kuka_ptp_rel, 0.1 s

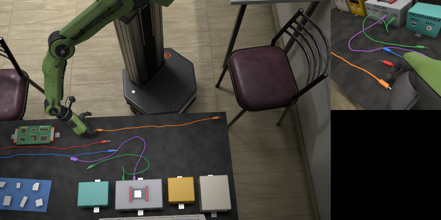R joints -60 65 52 48 112, 98 -584 49, 7 57 -82, 84 -48 -26, 49, tips 15 3 124, 15 89 124, 7 44 74, -10 40 66. Torso joints 755. Base. Camera 706 -743 1471, -25 28 -93, 78 63 -2

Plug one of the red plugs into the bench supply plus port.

PTP_REL {A1 0.79, A2 0.14, A3 -0.07, A4 -0.33, A5 0.30}
GRIP(31.7)
SET_thumb({thumb_x 0.0, thumb_y 4.9, thumb_z -9.4})
SET_index({index_x 1.0, index_y -3.6, index_z -4.1})
